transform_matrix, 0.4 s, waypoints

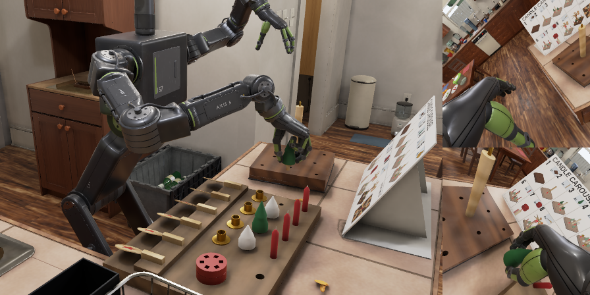R 552 -129 115, 0 1 -100, 82 57 0, 28, tips 15 23 124, 24 66 126, 6 66 125, -10 43 56, -22 41 51. L 340 340 320, 0 0 -100, -100 0 0, 96, tips 15 12 123, 21 -106 124, 4 -106 125, -13 -107 122, -28 -104 102. Base. Camera 813 -1186 563, -37 85 -37, 91 41 3
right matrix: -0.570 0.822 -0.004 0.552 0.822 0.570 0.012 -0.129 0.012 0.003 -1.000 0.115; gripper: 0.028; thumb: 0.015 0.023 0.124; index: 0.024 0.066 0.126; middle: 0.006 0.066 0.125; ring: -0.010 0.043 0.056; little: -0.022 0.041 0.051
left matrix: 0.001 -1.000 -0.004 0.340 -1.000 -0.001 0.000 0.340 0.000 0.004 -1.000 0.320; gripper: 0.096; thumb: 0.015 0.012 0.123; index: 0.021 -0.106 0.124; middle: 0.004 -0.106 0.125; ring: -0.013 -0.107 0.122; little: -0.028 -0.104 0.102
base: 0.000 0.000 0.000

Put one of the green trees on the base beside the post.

right matrix: -0.569 0.822 -0.001 0.539 0.822 0.569 0.021 -0.047 0.018 0.011 -1.000 0.109; gripper: 0.013; thumb: 0.017 0.043 0.119; index: 0.023 0.055 0.123; middle: 0.006 0.058 0.122; ring: -0.010 0.044 0.056; little: -0.021 0.041 0.052
left matrix: 0.001 -1.000 -0.003 0.340 -1.000 -0.001 -0.001 0.341 0.001 0.003 -1.000 0.320
